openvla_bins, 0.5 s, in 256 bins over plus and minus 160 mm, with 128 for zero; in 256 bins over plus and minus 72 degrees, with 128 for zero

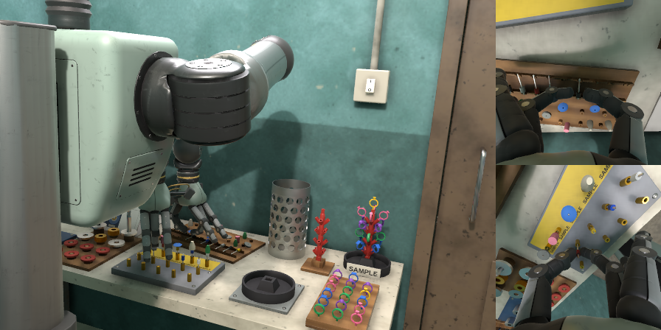R -221 181 1106, -2 98 21, 30 20 -93, 3, tips 0 -11 145, 23 89 140, 0 9 146, -23 77 145. L -159 186 1276, -1 98 19, -84 -11 53, 13, tips 0 16 128, 23 -102 129, 0 -14 130, -23 -101 130. Base. Camera 500, 5 -97 -22

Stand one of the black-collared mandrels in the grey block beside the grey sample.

127 138 130 128 128 128 0 128 128 128 128 128 128 128 128 128 128 128 128 128 128 128 128 128 128 27 128 128 128 128 128 128 128 128 128 128 128 128 128 128 128
